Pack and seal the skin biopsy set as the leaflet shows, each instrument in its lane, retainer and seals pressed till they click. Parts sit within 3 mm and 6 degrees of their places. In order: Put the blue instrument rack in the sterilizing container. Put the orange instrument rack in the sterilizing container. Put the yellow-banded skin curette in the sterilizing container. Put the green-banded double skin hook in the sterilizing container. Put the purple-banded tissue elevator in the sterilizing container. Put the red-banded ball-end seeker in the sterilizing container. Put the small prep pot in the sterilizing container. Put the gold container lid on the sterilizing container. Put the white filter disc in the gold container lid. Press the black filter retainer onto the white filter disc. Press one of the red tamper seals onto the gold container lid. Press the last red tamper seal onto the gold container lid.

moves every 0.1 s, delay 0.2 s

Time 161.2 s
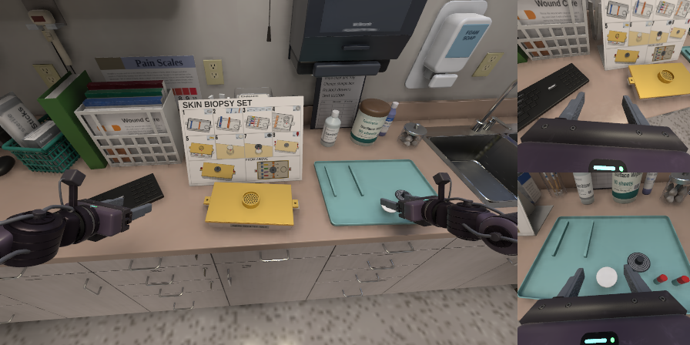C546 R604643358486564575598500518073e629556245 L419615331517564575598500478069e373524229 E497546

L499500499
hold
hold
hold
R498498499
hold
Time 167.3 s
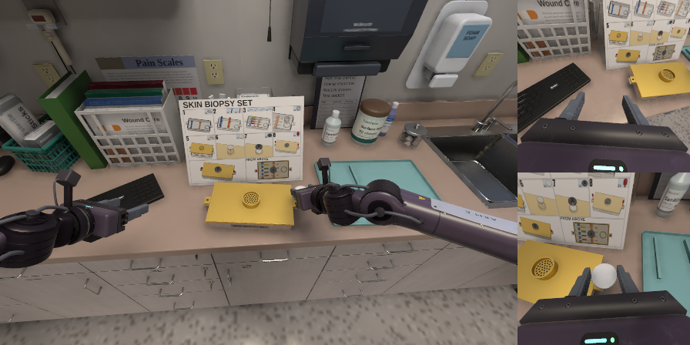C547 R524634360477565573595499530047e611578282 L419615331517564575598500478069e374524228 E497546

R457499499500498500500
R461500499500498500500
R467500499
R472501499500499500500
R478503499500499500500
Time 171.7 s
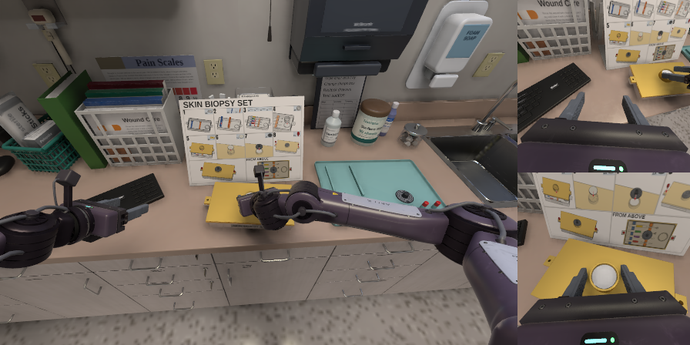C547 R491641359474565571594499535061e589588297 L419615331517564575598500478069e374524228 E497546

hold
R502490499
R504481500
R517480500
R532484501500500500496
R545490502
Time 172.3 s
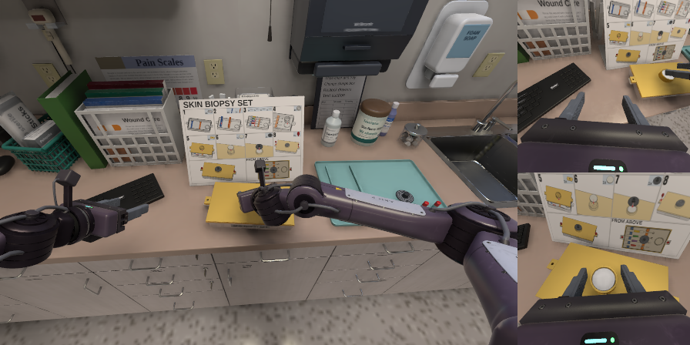C547 R494634360474565571594499535061e592587296 L419615331517564575598500478069e375524228 E497546

R552495502
R554499503
R553501503500500501496
R553502503
R553502503501500500496
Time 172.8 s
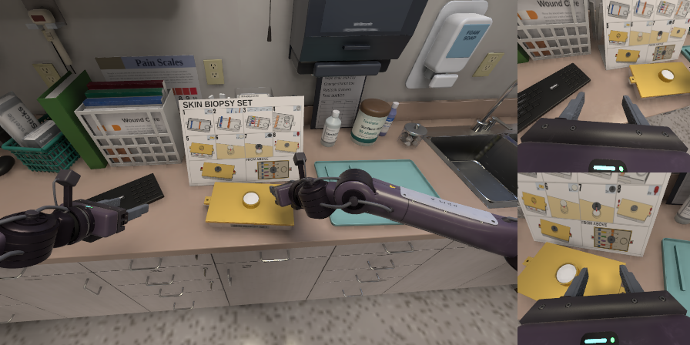C547 R520632362474565571594500535054e611578282 L419615331517564575598500478069e374524228 E497546

R553502503
R554502503500500500496
R554501503
R553502503500500500496
R553502503
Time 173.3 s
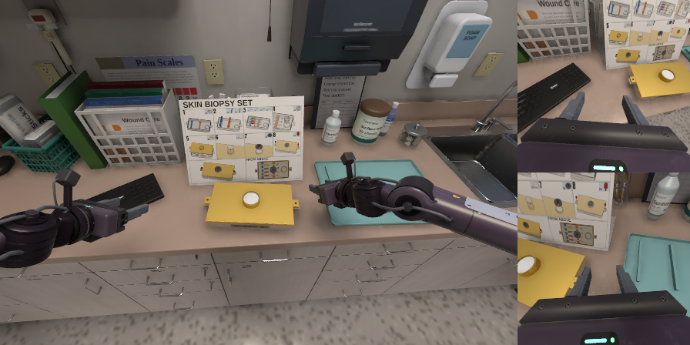C547 R550633364474565572594499535046e624569265 L419615331517564575598500478069e374524228 E497546

R553502503500500500496
R553502503
R553502503500500500496
R553501503
R553502503501500500496
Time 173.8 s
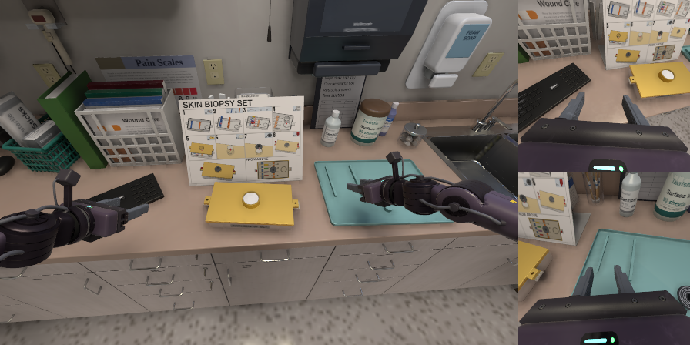C546 R579635367474565571594500535034e628561254 L419615331517564575598500478069e374524228 E497546

R552503503
R551503502
R549503502
R545505502
R539506502
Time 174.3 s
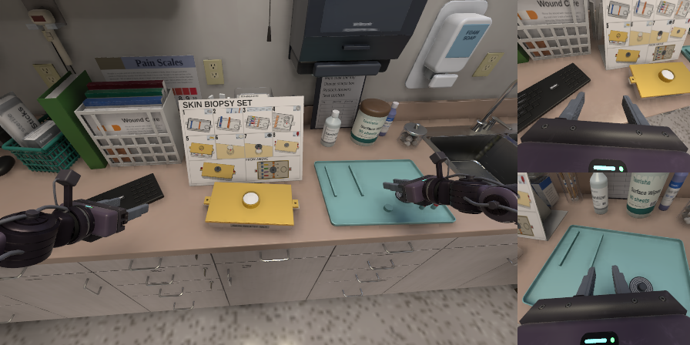C546 R608637369473564572594500535030e628559250 L419615331517564575598500478069e374524228 E497546

R534507502
R526509501500500500500
R517512500
R509513500
R502513499
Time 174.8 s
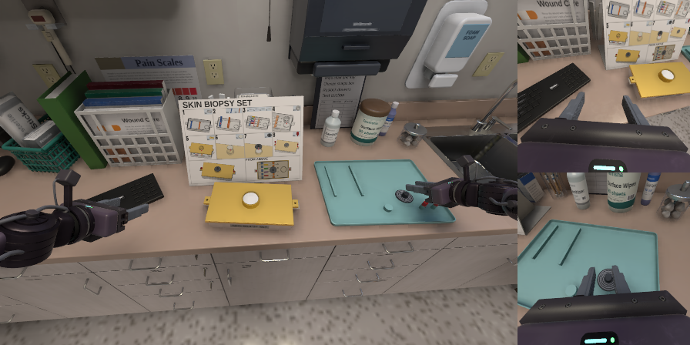C547 R624642371473564572594500535030e627562253 L419615331517564575598500478069e373524228 E497546

R499507498
hold
R499499499
hold
hold
hold
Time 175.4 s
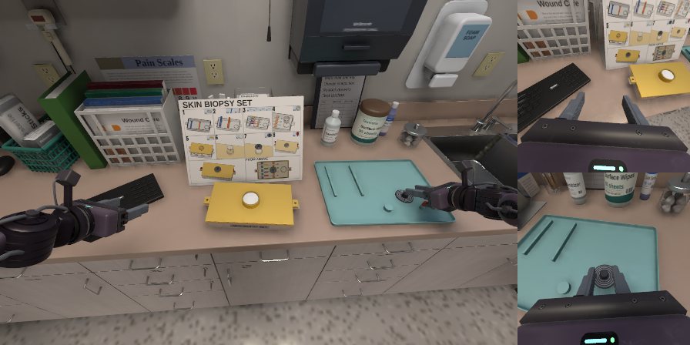C547 R625646371473564572594500535030e627564255 L419615331517564575598500478069e374524228 E497546

hold
hold
hold
hold
R498498499
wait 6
R498505501
R498512503
R497514503e496505510
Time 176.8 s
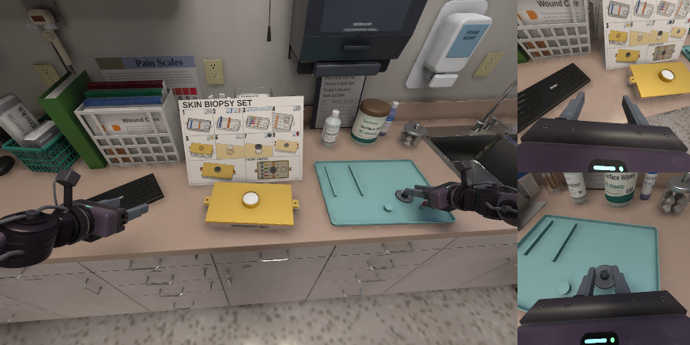C546 R625646371473564572594500535030e627565255 L419615331517564575598500478069e374524228 E497546

R498512503
R498507503
R498507501
hold
R500500499500501500500
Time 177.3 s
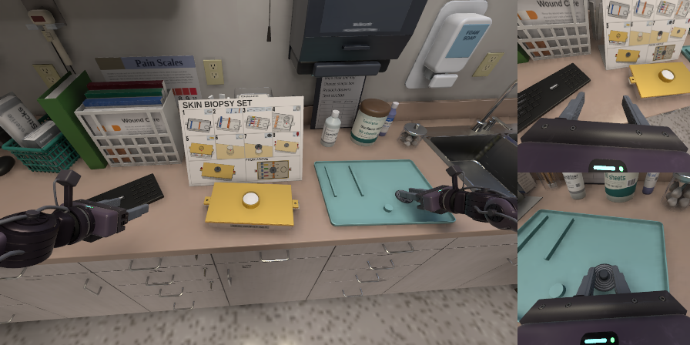C547 R624653373473564572594500535030e625568259 L419616331517564575598500478069e373524228 E497546

R500499499500501500470
hold
hold
hold
hold
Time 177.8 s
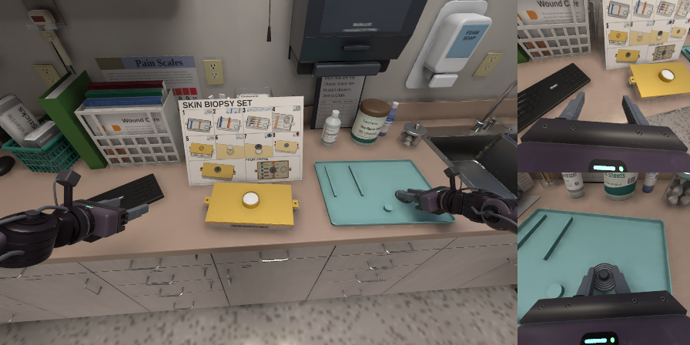C547 R624654373474564572594500534030e625568259 L419615331517564575598500478069e374524228 E497546

hold
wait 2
R499494499
R499488499
R500482498
R497477498
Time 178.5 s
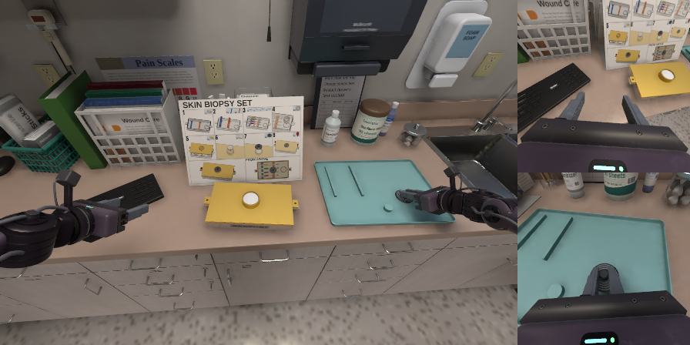C547 R624652373474564572594500534016e625567259 L419615331517564575598500478069e373524228 E497546

R488472498
R476469497
R462475496
R450485495
R445491495
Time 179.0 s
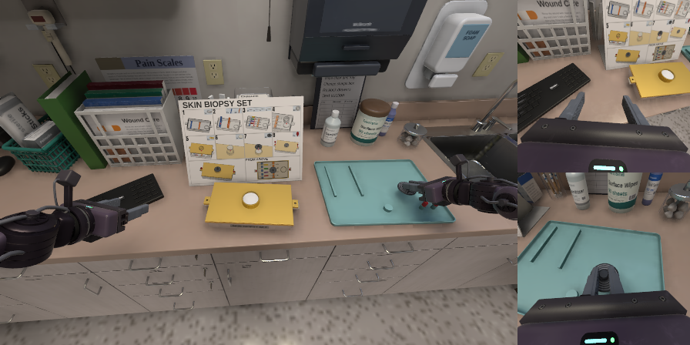C547 R617639373474564572594500534016e628561253 L419615331517564575598500478069e373524228 E497546

R445493494
R446494494500499501500
R446495494
R445495494
R445496494
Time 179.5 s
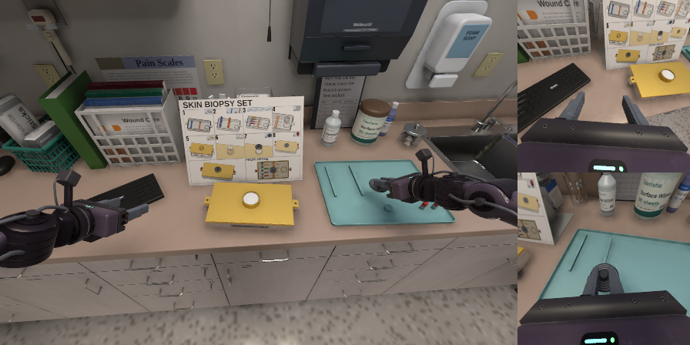C547 R588635370473564572594500535016e628561253 L419616331517564575598500478069e374524228 E497546

R446496494
R446496494
R445495494e491511525
R445495494
R446495495
